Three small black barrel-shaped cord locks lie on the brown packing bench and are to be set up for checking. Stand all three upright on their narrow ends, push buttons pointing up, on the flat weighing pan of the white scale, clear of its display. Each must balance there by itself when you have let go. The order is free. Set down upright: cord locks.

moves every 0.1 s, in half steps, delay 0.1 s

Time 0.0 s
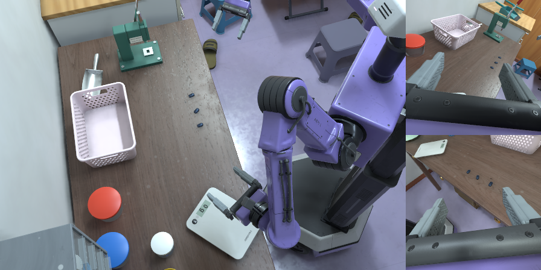C562 R508781509461546420410501544094e612747541 L502757351434527570570490570094e536684374

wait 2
Le487510509
R500500500500500500460 L500500500500500500460e482514511
R491508489500502500460 L500504500507500504460
R478520475501504498485 L500510500516500511460
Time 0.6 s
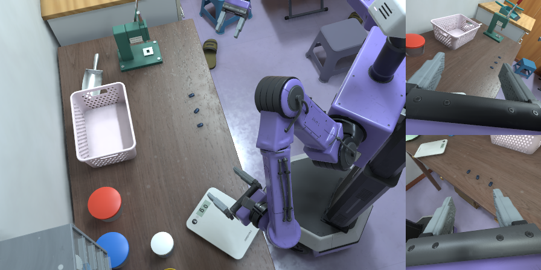C562 R508781509461546420410501544054e612747541 L502757351434527570570490570077e534685375

R459536454502508499500 L502518501530498517489e492506408
R445550440503514497500 L502524499539498522500
R432562426505520497500 L501530502551498526500
R426568419506526495500 L500532508557500525500
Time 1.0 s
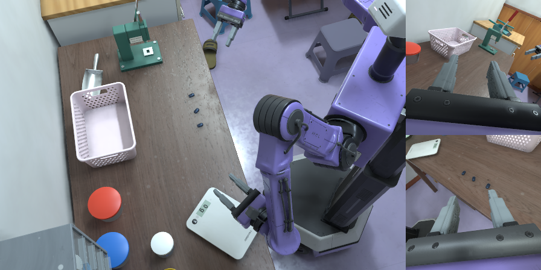C562 R501787501457547423413502549050e608749539 L502760351431507572571485569051e533687362

R423574416508532494500 L497534516560500522500
R422576418511538493500 L496532522561500520500
R422580420511546493500 L495532532562500514500e501598377
R422582425511550493500 L492530541566500509500e497608397
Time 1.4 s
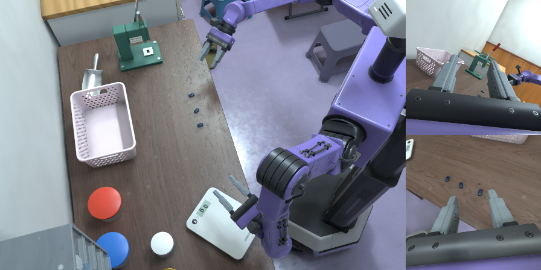C562 R487800487446553435424502565050e599753534 L502766354433471568574471560051e534697333

R430580433511548493500 L486528554565502500500
R441572445511544493500 L482526568565504492500
R455558462509532497500 L475522584561508483500
R470544476506520500500 L472518600558512473500
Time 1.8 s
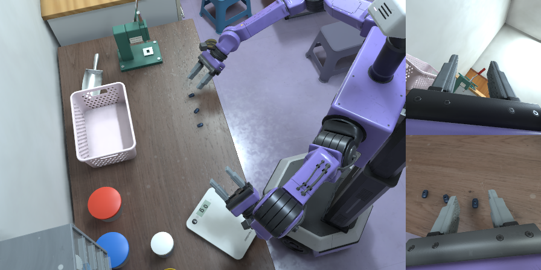C562 R475814475434560454444501583050e588751524 L499771364434446552575450543051e533716317

R482526490 L465514619548516464500e473572500
R492512498 L460510634540522456500e469554514
R498504501500502500500 L457506646528526448500e465526527
L457502652517530444500e461498540
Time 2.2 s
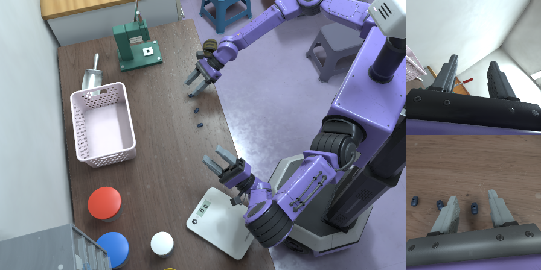C562 R472819473431560459449500586050e582749518 L492773385427446541565426518051e529732315

L455500658505534443500e452458563
L456500660496538443500e451424581
L458500661487542444500
L459502657479544446500
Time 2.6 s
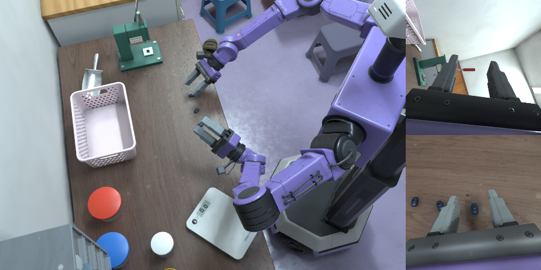C562 R472819473431560460450500586050e582749518 L483772411421469553539408504051e522729324

L462502649473544450500
L464504642468544455500
L466506634461546461500
L467510624458548467500
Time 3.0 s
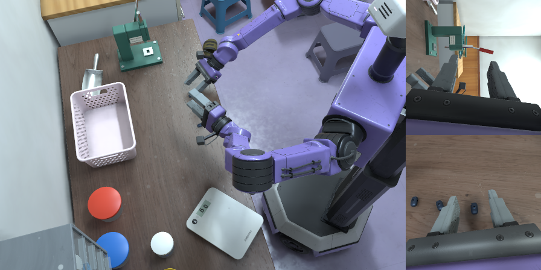C562 R472819473431560460450500586050e582749518 L476772437433498575514402510051e519710340

L473516613456550472500
L476522601454550478500
L479530584454550486500e491494564
L482536568456550495500e489502572
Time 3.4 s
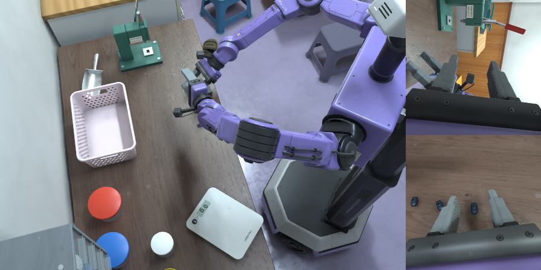C562 R472819473431560460450500586050e582749518 L471774457460526588506405531051e521700355

L485542552457552504500e493502588
L490548541459554511500e496504603
L498554527464554516500e496510603
L506558516469556520500
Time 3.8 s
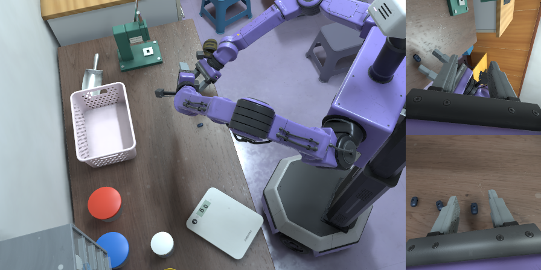C562 R472819473431560460450500586050e582749518 L468781466487547587521415549051e519700369

L510562503476556526500
L511562493481556530500
L513562485486556531500
L515560479492556533500
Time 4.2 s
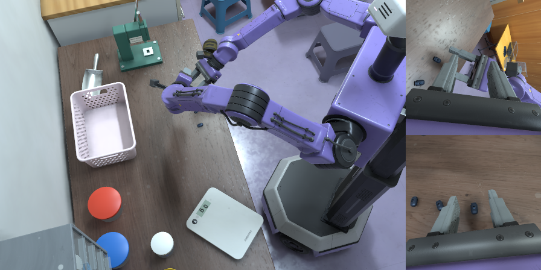C562 R472819473431560460450500586050e582749518 L470791467507559581551428548051e518705382

L516560475495556536500
L516558474501554538500
L517556472506554537500
L517554470510554536500
